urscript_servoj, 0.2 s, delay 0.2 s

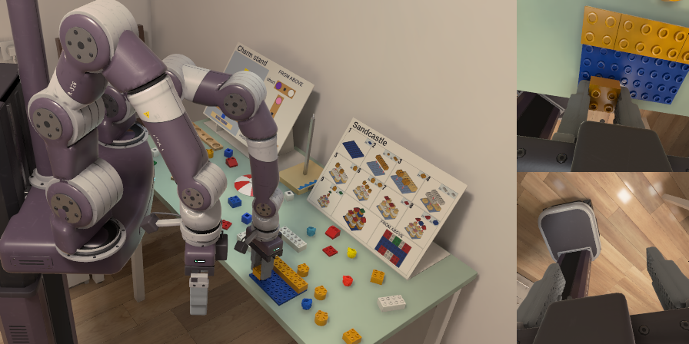R joints 24 -6 21 134 0 31 -24, 269 -283 318, -1 0 -100, 0 -100 0, 94. L joints -21 63 16 91 1 10 55, 421 47 41, 0 0 -100, 57 -82 0, 30. Torso joints 813. Base. Camera 286 -995 1057, 8 82 -56, 100 -5 7
servoj([0.4184, -0.0994, 0.3741, 2.3304, -0.0063, 0.5396, -0.4142]) # right
rq_move(0) # right
servoj([-0.3716, 1.0974, 0.2774, 1.5906, 0.0147, 0.1714, 0.9641]) # left
rq_move(173) # left
set_torso([0.813])
set_base([0.000, 0.000, 0.0000])

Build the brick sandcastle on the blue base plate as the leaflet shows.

servoj([-0.3708, 1.1368, 0.2782, 1.5569, 0.0137, 0.1674, 0.9594]) # left
rq_move(255) # left
set_base([0.000, 0.000, 0.0001])
